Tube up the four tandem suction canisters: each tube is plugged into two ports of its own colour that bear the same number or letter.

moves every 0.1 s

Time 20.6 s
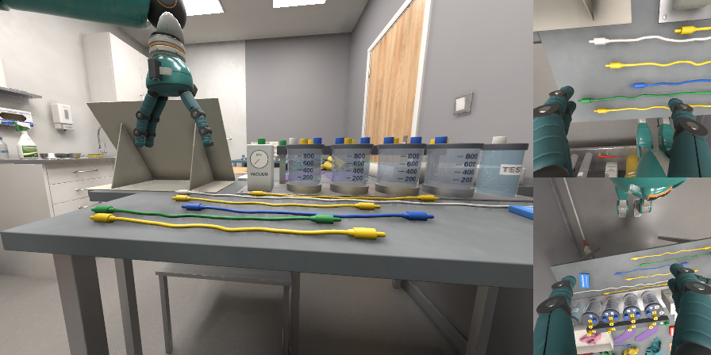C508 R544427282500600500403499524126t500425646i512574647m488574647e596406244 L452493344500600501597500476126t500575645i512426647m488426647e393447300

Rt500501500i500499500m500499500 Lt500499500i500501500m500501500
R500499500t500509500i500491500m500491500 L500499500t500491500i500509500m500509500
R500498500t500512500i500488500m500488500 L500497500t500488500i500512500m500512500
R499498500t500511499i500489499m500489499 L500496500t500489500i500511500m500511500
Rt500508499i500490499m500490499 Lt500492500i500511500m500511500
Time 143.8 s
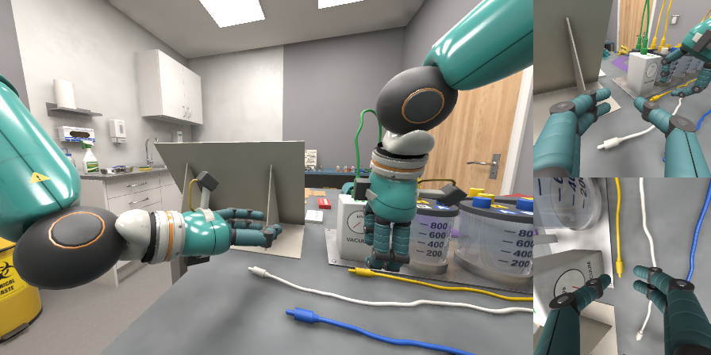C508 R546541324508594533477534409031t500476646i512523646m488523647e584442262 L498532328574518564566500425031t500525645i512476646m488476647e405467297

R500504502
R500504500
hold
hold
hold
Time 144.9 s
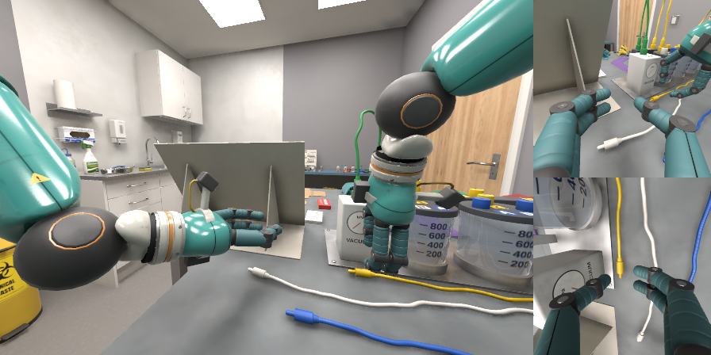C508 R546541325508594533477534409031t500476646i512523646m488523647e584443263 L498532329574518564566500425031t500525645i512476646m488476647e405467297

R500506502500501500500t500502500m500499500
R501512504t500509497i500494498m500494498
R502519507500502500500t500504500i500497500m500497500
R502522509t500507498i500495499m500495499
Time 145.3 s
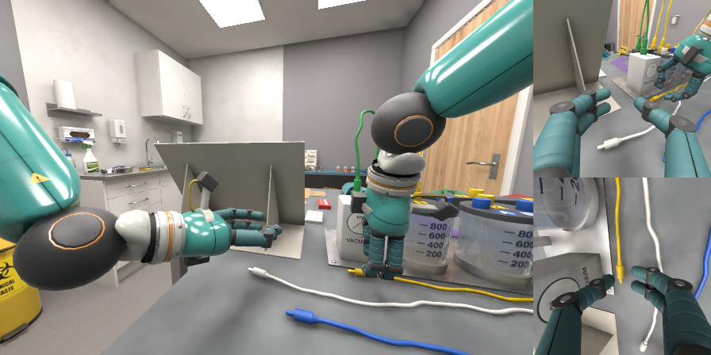C508 R546548327509594533475534409022t500481645i512520646m488520646e583447264 L498532329574518564566500425031t500525645i512476646m488476647e405467297

R502521508501501500500t500515494i500488496m500488496
R502516506t500502500i500499500m500499500
R501513504t500494503i500502502m500503502
R501510504t500490504
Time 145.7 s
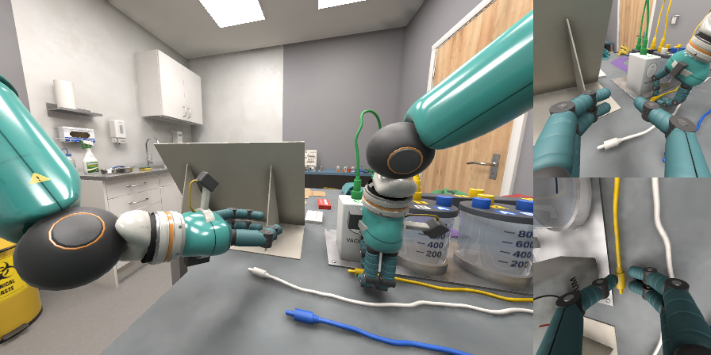C508 R547554330509594533475535410016t500484645i512517646m488517646e581453267 L498532329574518564566500425031t500525645i512476646m488476647e405467297

R501506502
Ri500502501e498500501
hold
Rt500504500i500498501m500498501
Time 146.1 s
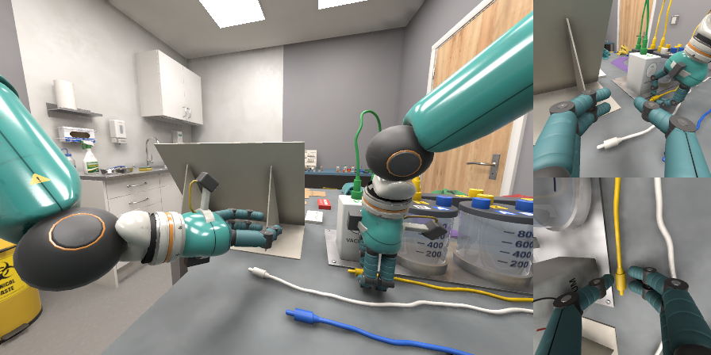C508 R547555330509594533475535410019t500480645i512516646m488516646e581453268 L498532329574518564566500425031t500525645i512476646m488476647e405467297

Rt500504499i500499500m500499500
Rt500513495i500492498m500493498
Rt500522489i500485494m500485494
Rt500518492i500487495m500487495
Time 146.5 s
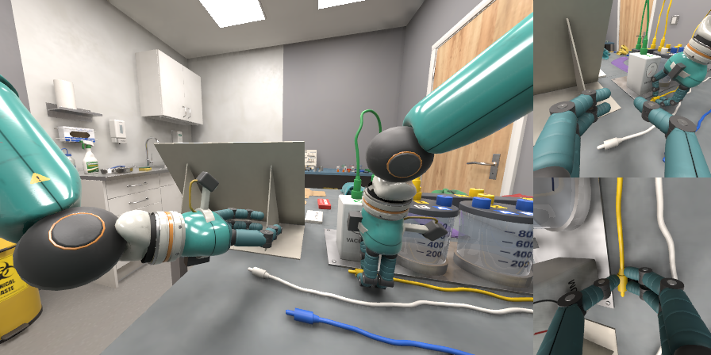C508 R547555330509594533475535410005t500489643i512510644m488512645e581453268 L498532329574518564566500425031t500525645i512476646m488476647e405467297

Rt500512495i500492497m500489496
R500501500499500500500t500508497i500495498m500493498
R500501498497500501500t500504499i500498500m500496499
R499500496494500502500t500501500i500501501m500499500
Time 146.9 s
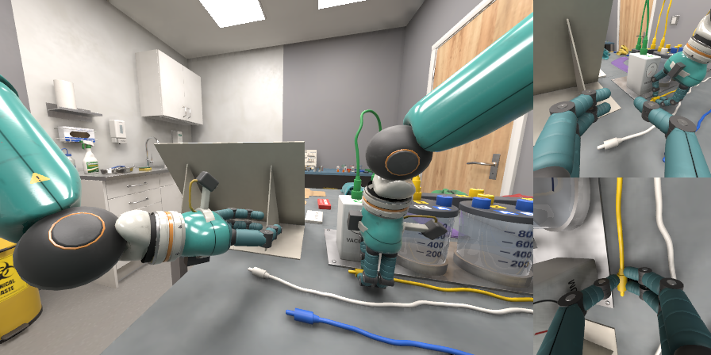C508 R547555330508595531475532409006t500488644i512510645m488512645e581453267 L498532329574518564566500425031t500525645i512476646m488476647e405467297

R499500494489500503500
R498500491486500504500
R497500490484500504500
R497499490484500504500
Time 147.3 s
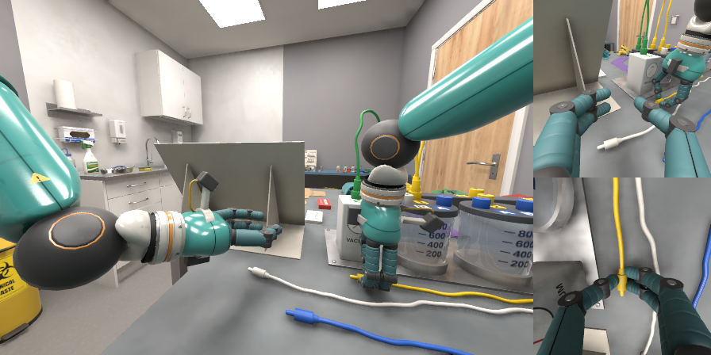C508 R546554326503599511473511404007t500487644i512511645m488512645e583458268 L498532329574518564566500425031t500525645i512476646m488476647e405467297

R498500492487500503500m500498500
R498500495492500503500m500499500
R499500497496500502500t500501500
Rt500499500i500501500m500501500
